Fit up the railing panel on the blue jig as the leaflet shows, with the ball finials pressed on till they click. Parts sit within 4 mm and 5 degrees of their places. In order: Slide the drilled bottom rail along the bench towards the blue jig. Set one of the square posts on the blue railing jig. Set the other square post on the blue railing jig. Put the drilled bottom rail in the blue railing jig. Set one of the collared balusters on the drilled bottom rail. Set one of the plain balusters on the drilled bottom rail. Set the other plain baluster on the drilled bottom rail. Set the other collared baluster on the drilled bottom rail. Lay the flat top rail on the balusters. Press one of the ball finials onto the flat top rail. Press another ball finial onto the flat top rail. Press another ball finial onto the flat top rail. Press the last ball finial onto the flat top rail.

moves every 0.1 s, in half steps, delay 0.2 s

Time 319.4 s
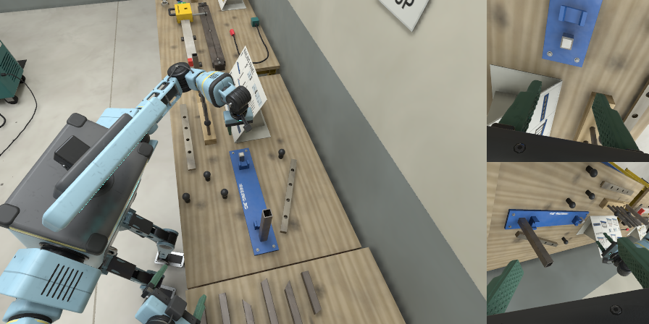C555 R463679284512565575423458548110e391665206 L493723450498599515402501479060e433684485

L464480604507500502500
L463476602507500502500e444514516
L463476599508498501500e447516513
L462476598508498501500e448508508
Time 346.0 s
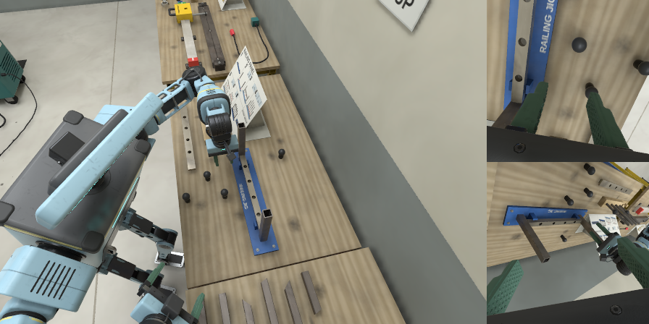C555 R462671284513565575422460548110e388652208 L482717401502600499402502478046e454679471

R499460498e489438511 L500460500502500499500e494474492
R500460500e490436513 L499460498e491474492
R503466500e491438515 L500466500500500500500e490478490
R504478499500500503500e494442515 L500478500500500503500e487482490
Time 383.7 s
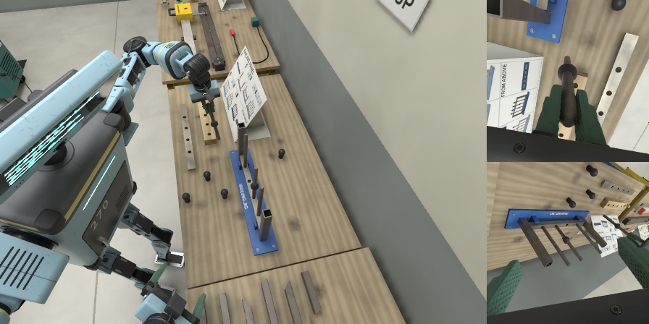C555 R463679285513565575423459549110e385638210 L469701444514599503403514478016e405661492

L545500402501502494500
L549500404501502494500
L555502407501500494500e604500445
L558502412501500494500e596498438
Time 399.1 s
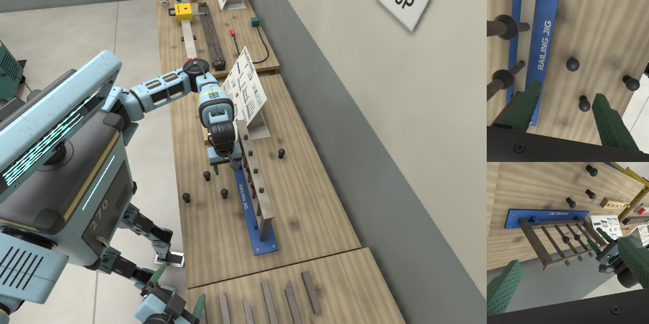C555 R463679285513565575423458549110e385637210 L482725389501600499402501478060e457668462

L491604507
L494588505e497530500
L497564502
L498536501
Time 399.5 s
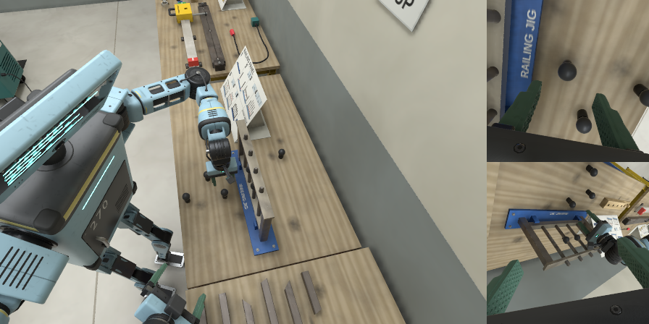C555 R462679285513565575423459549110e385637210 L480745391501600499402500478060e455677462

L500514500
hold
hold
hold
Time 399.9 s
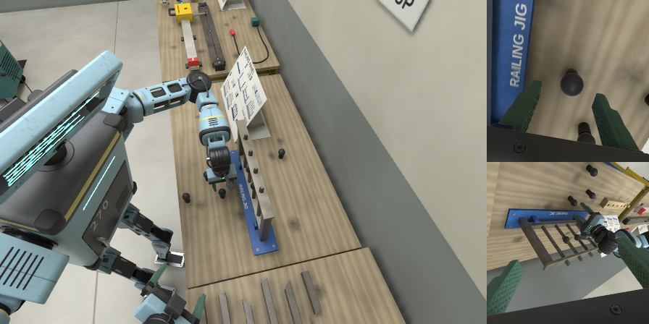C555 R462679285513565575423459549110e385638210 L480752391501600499402501478060e455678462

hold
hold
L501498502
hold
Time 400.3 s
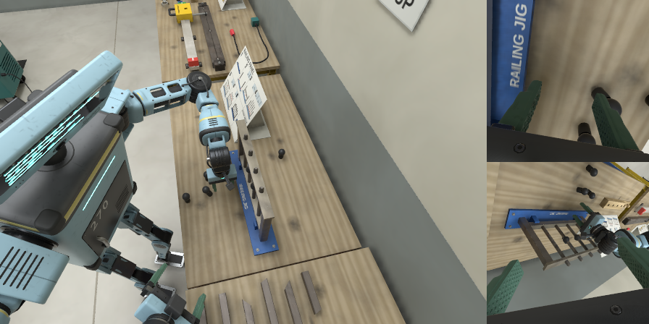C555 R462679285513565575423459549110e385638210 L480752391501600499402501478060e455678462

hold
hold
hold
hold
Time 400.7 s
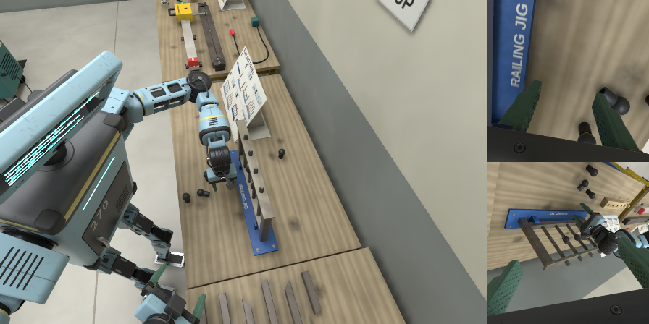C555 R462679285513565575423459549110e385638210 L480752391501600499402501478060e455678462

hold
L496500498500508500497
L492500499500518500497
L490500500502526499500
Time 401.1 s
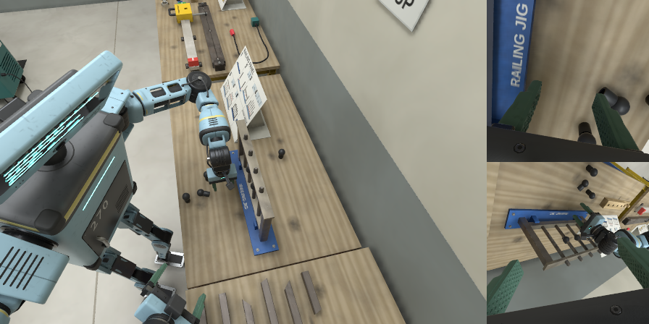C555 R462679285513565575423459549110e385638210 L480752391501600499402501479060e455678462

L490500503500532497500
L490500503500536497500
L490500503502538499500
L491500502502538499500
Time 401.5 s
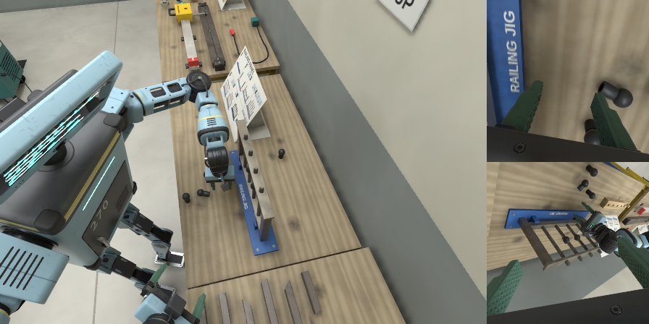C555 R462679285513565575423459549110e385638210 L478752391502600499400502500057e455678463

L493502501500538500500
L492502499500538500500
L490500500502538499500
L491500502502536499500
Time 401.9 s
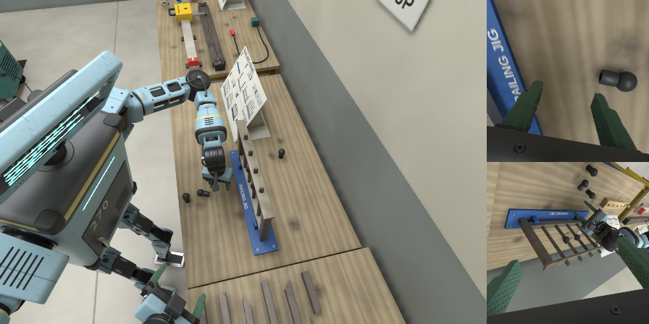C555 R462679285513565575423459549110e385638210 L476752391502600500404502529057e454678463

L491502502502536499500e501490502
L491502502502538499500
L493500501502538499500
L491502502502538499500
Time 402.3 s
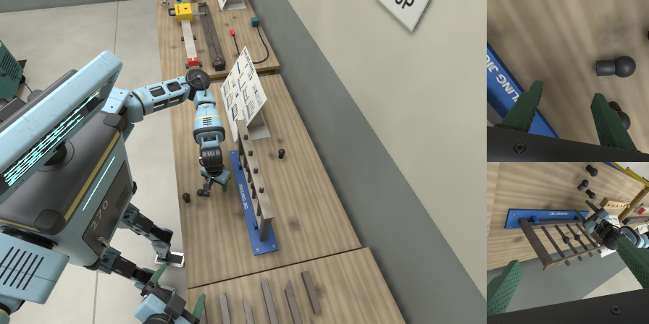C555 R462679285513565575423459549110e385638210 L473752392504600500419503558057e454676463

L491502502502538499500
L491502502502538499500
L488502501502536499500
L488502501502536499500
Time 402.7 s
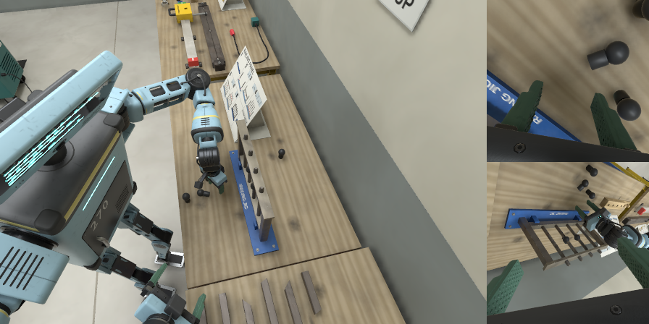C555 R462679285513565575423459549110e385638210 L471753392505600500439503579057e454676464

L488502501502538499500
L488502501500538500500
L488504501500538500500
L487504503502538499500e500492503
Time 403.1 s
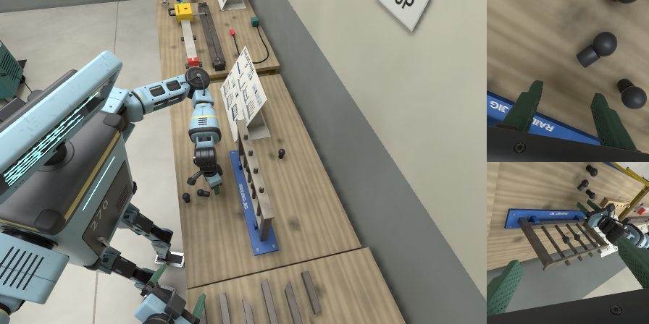C555 R462679285513565575423459549110e385638210 L469753392505600500461502592057e453676465

L484504502502538499500
L483504501502536499500
L481506502502536499500
L475508504500536497500
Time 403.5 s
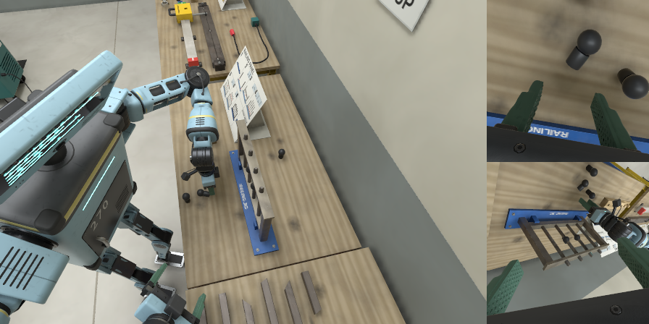C555 R462679285513565575423459549110e385638210 L466754392506600499489501599057e453675465

L472508504500532497500
L467510503500522500500
L465512504500510500500
L477508503
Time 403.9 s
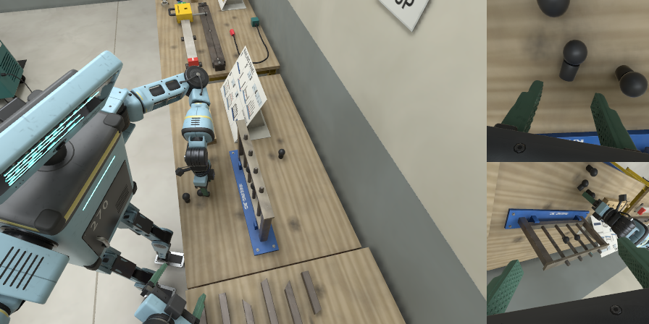C555 R462679285513565575423459549110e385638210 L461755393507600498514501599057e452676466

L493502501500500500500
hold
hold
hold
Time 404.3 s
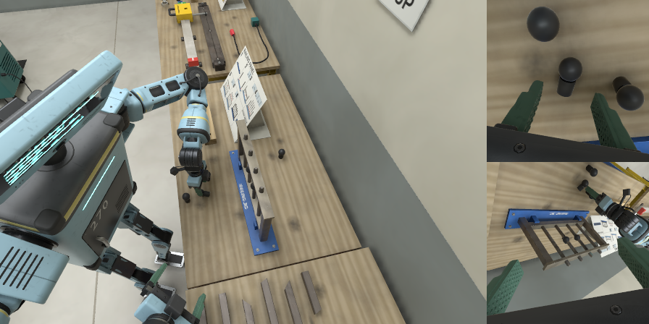C555 R462679285513565575423459549110e385638210 L456757394507600498517501599057e451677467

L496520501
L488538501
L487548503
L491550502e504520489
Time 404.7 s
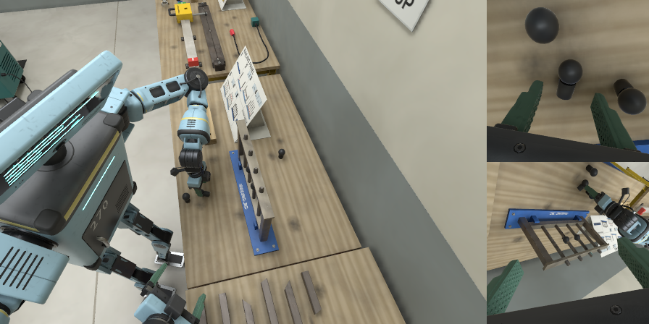C555 R462679285513565575423459549110e385638210 L455761394507600498517501599057e451679466

L493546501
L494536499
L498520501
hold
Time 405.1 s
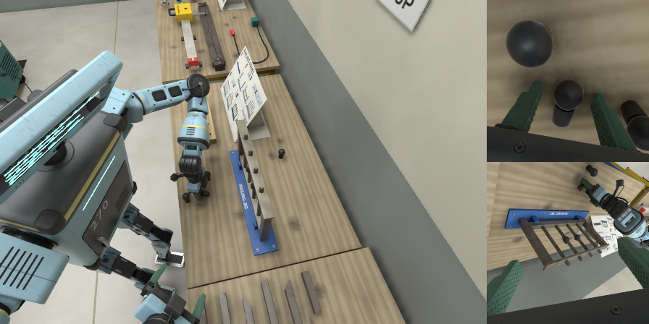C555 R462679285513565575423459549110e385638210 L454771394507600498517501599057e452683464

hold
hold
L500500500500500500460
L500500500500500500460
L500500500500500500460
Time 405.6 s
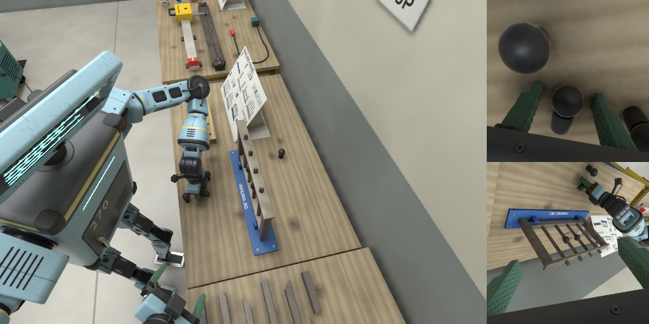C555 R462679285513565575423459549110e385638210 L454772394507600498517501599047e452684464

L500500500500500500460
hold
hold
L500490500
L501472502498498501500
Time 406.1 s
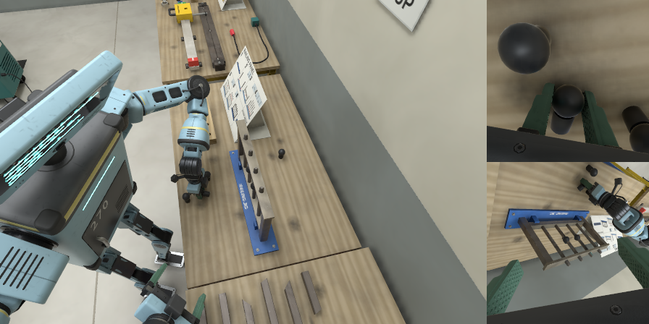C555 R462679285513565575423459549110e385638210 L454772394507600498517501599032e452684464

L505454504496494508500
L509442508491488517500
L510436513487482523500
L510436513486478524500
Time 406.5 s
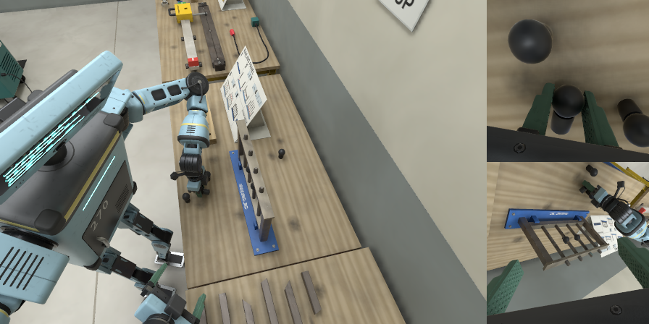C555 R462679285513565575423459549110e385638210 L455763395501600495512505599032e449678469

L509438511484478525500
L507440509482478526500
L506444508484478528500
L506446508484478528500
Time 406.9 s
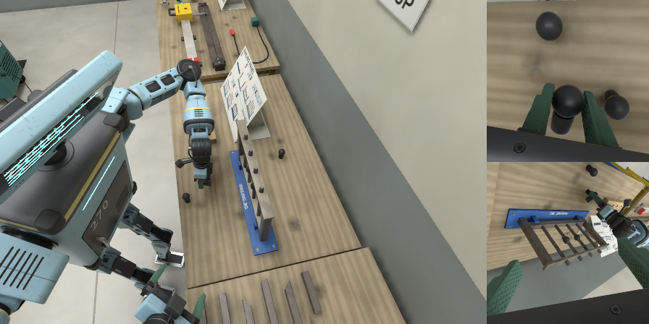C555 R462679285513565575423459549110e385638210 L456750397486598483496516599032e441672477

L505446506485478527500
L508448507485478527500
L508450507484478528500
L508452507484478528500
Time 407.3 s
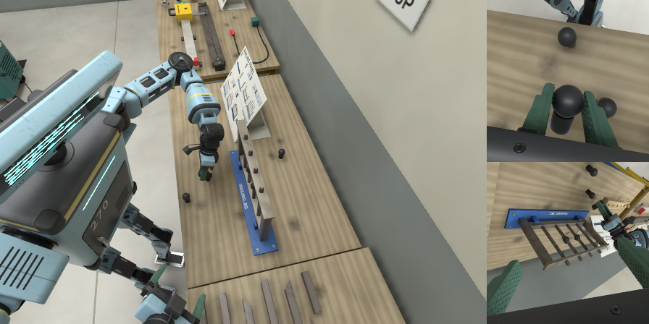C555 R462679285513565575423459549110e385638210 L458738399471590468475525594032e436669481

L511452507484478525500
L511454507484478525500
L513454507484478528500
L515456509484478528500
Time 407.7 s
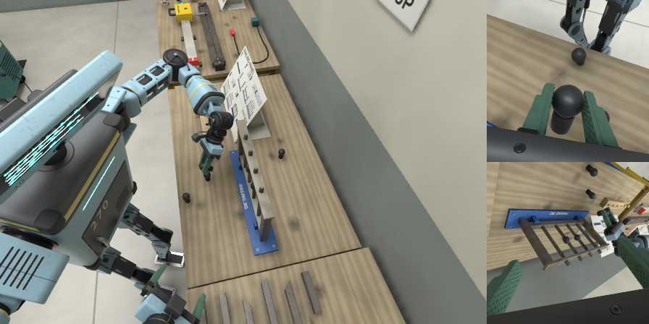C555 R462679285513565575423459549110e385638210 L460726401460577449452529582032e431668483

L517456509484478525500
L520456510485478527500
L523454510484478528500
L529454511482478526500
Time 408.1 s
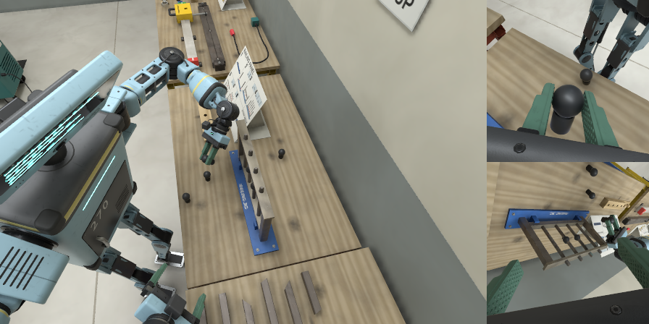C555 R462679285513565575423459549110e385638210 L463718403456563436435528571032e428667485

L534454514484478525500e498492501
L538454516485478527500
L543454517485478527500
L549454520482478526500
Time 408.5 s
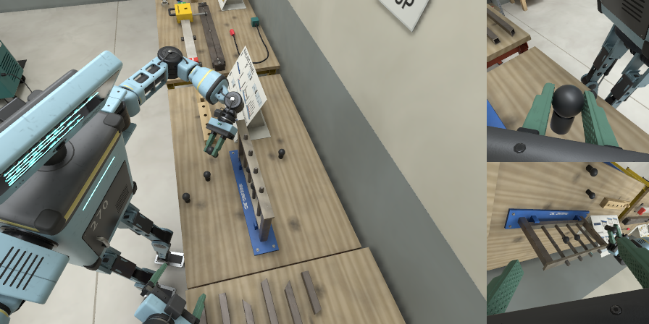C555 R462679285513565575423459549110e385638210 L470707406458545421419521555032e428666485

L562450525482478526500
L576446530484478525500
L584448533489482521500
L585454535491488515500
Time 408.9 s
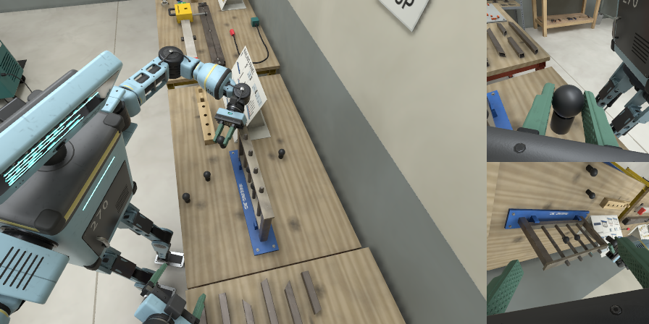C555 R462679285513565575423459549110e385638210 L482697411465527410408509539032e431667483

L574464531495492509500
L554476521
L531488511
L514496505
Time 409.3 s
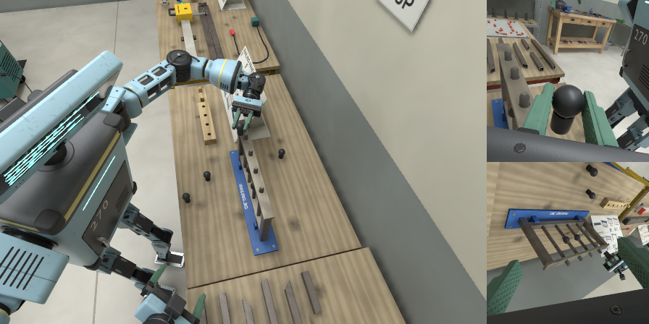C555 R463679285513565575423459549110e385638210 L500687418470518406405501530032e441667477

hold
hold
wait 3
L500502500
hold
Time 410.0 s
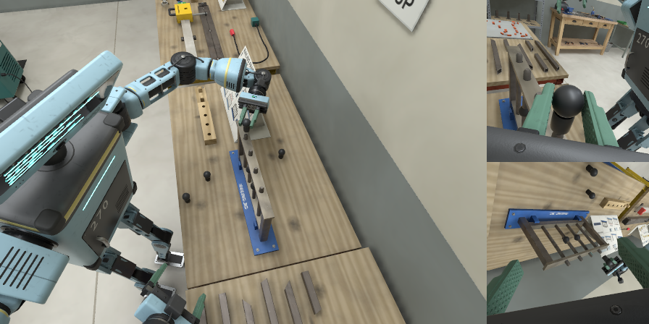C555 R462679285513565575423459549110e385638210 L502687419470518406405501530032e442667476

hold
hold
L498512497e500496500
L497526492
L498528494501500502500
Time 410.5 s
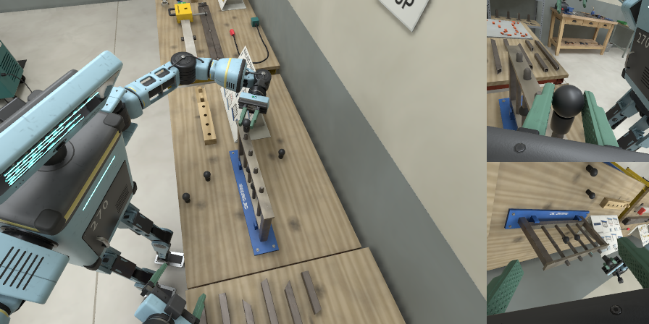C555 R462679285513565575423459549110e385638210 L502687419470518406405502530032e442667476

L498524497
L499522498
L500522500
L500522500
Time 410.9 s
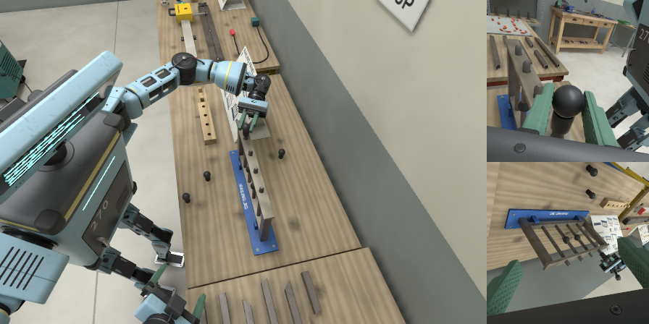C555 R463679285513565575423459549110e385638210 L501693418470519406405501530032e443668476

L500520500
L500512500
hold
L500504500502500499500
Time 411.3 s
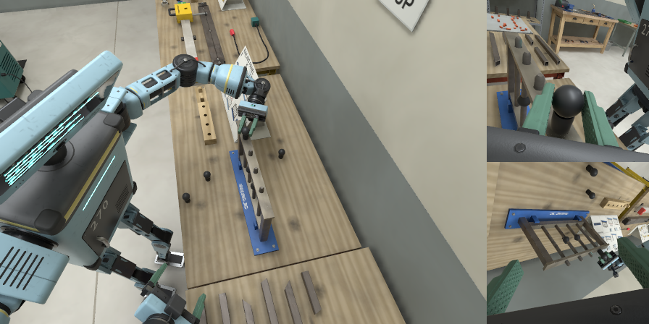C555 R462679285513565575423459549110e385638210 L501697418470518406405501530032e443669475

hold
hold
L500508500
L500510500
L500514500
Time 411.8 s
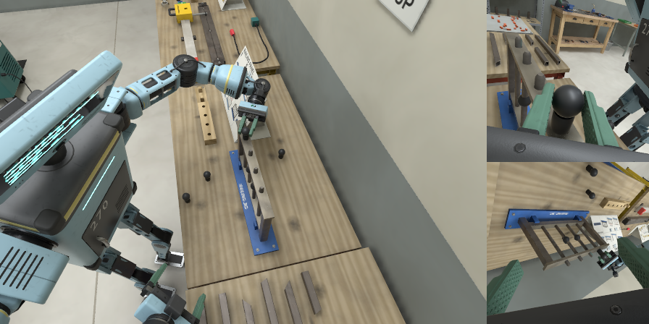C555 R462679285513565575423459549110e385638210 L501697418470518406405501530032e443669475

L500518500
hold
hold
L500514500
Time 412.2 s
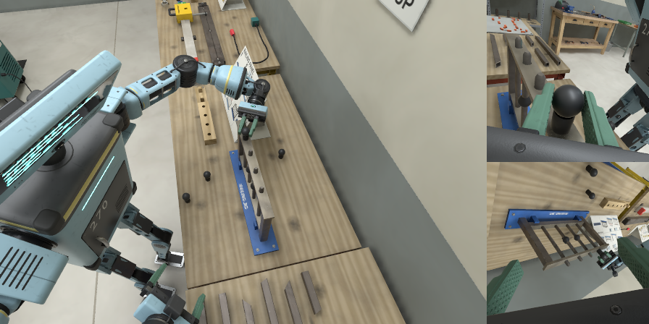C555 R462679285513565575423459549110e385638210 L501697418471517406405502530032e444670475

L500510500
L500508500
L500506500
hold
L500504500
hold
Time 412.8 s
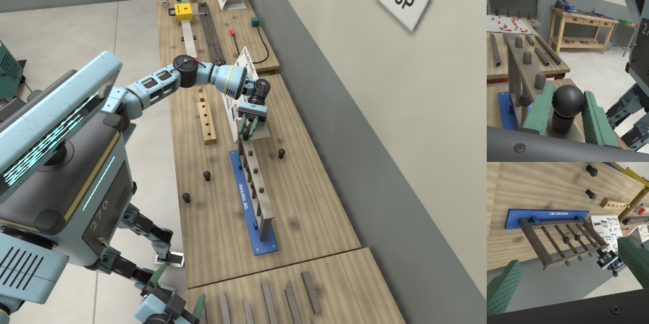C555 R462679285513565575423459549110e385638210 L501697418470518406405502530032e443670475

hold
L498504501501500502528
hold
L500502500
hold
L503498510
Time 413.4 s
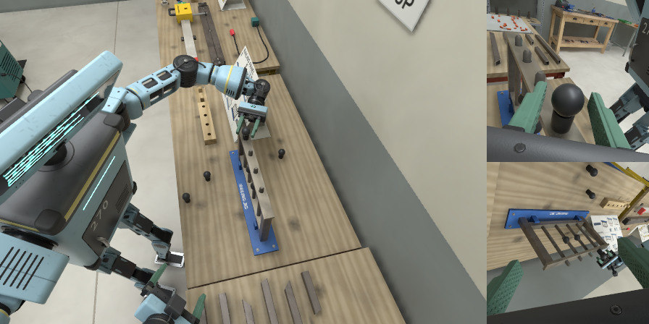C555 R462679285513565575423459549110e385638210 L501698418470518406405501530060e443670475

L510494530
L506490551504498499500
L492488565510496500500
L467492561517494499500
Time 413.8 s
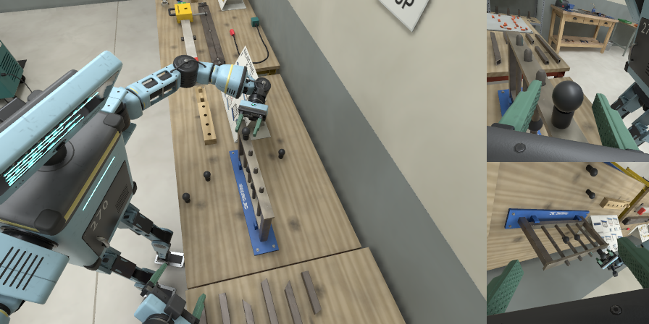C555 R463679285513565575423459549110e385638210 L502697424471520406405501530060e444670475

L442500545527492499500
L431508528534490499500
L433516514536490497500
L438524505536490497500
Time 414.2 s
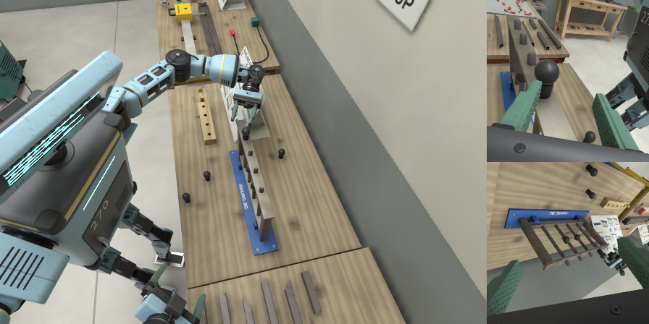C555 R462679285513565575423459549110e385638210 L494696434476534409403497525060e429665485

L446528499534488499500
L452534494534488499500
L457538490537490499500
L460540488537490499500
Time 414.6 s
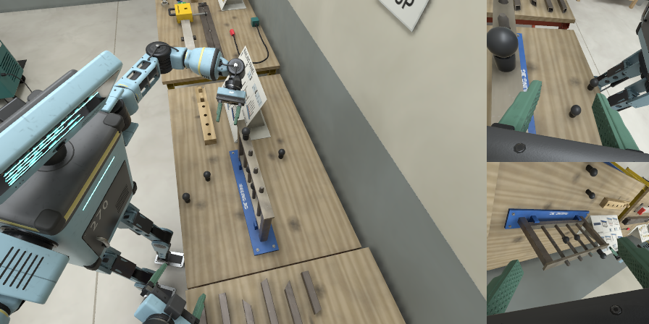C555 R462679285513565575423459549110e385638210 L481702434484558420401493514060e412664491

L465544484534488499500
L468548482534488499500
L471550482534490499500e490504503
L474552480534490499500e500504500
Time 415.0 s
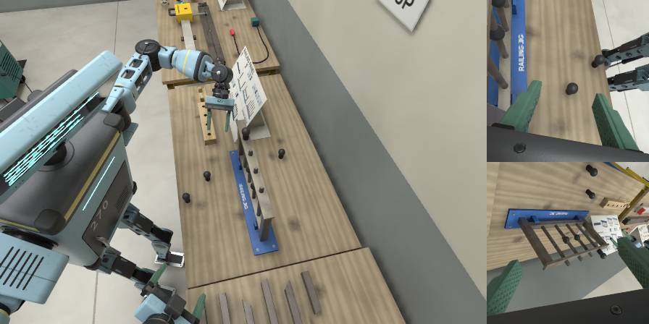C555 R462679285513565575423459549110e385638210 L472711431491578438400491504060e405663492

L477556477536488497500e512504499
L480558475537488499500
L482562473536488500500
L484566472534488499500
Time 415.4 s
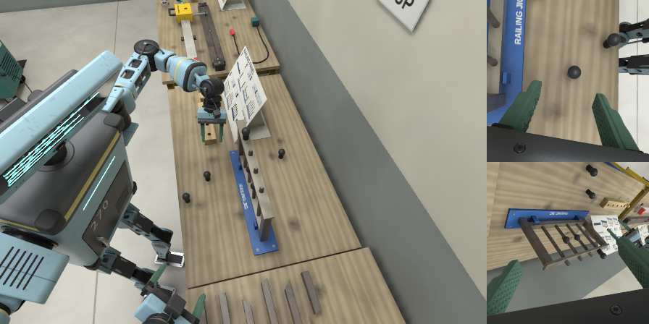C555 R462679285513565575423459549110e385638210 L466725426497593464401493492060e408664492

L482572471536488497500
L481574469534490499500
L481576466530490500500
L481570469522492498500e573522464
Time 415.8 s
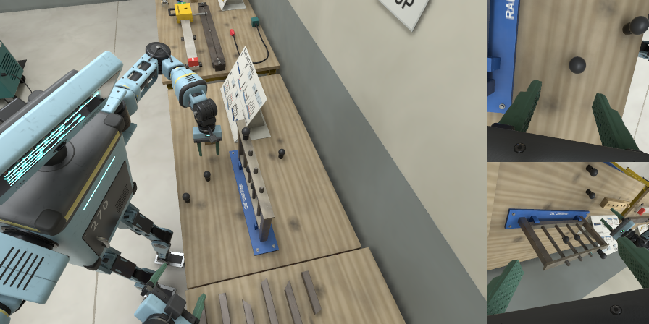C555 R462679285513565575423459549110e385638210 L463738420500599486401497483060e422667488

L484554477512496499500
L490530487
L495514496
hold
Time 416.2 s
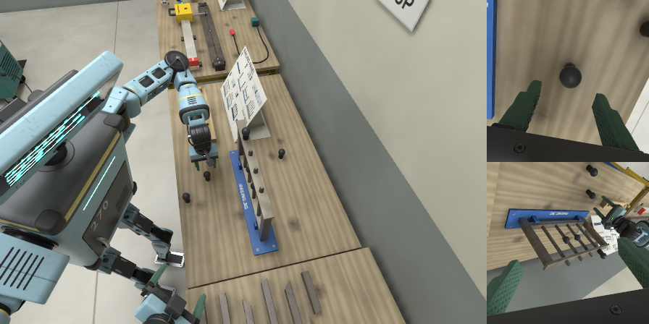C555 R463679285513565575423459549110e385638210 L460751414501600500402500479060e434671482

L500500500
hold
L500510500
L500528503
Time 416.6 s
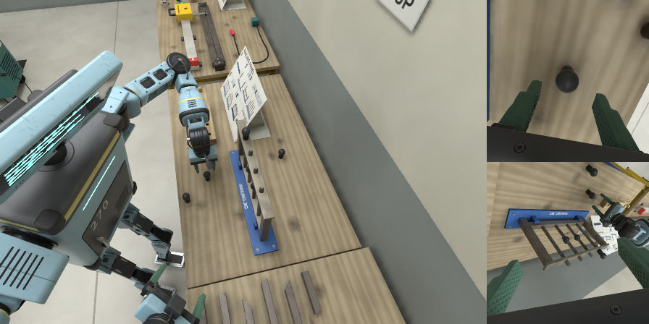C555 R462679285513565575423459549110e385638210 L459752414501600499402501478060e434672482

L500548503
L501558502
L501556502
L498546501
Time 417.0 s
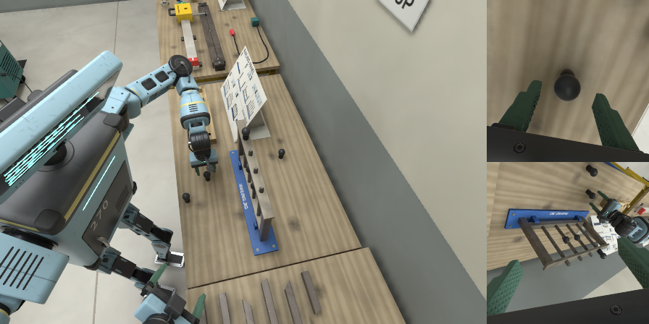C555 R462679285513565575423459549110e385638210 L459763414500600500402500479060e435675480

L498530501
L500514500
hold
hold
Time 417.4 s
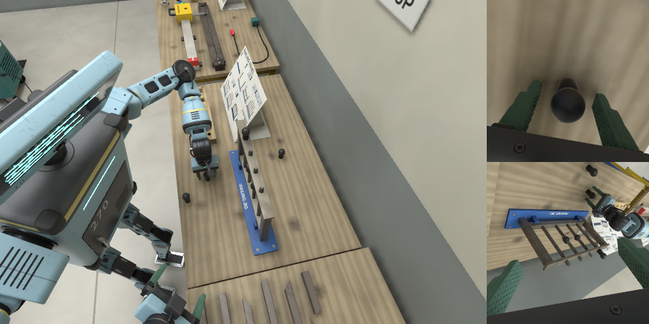C555 R462679285513565575423459549110e385638210 L459768414500600499402500479060e437678479

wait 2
L500498500500500500460
L500498500500500500460
L502500499500500500460
L500500500500500500462
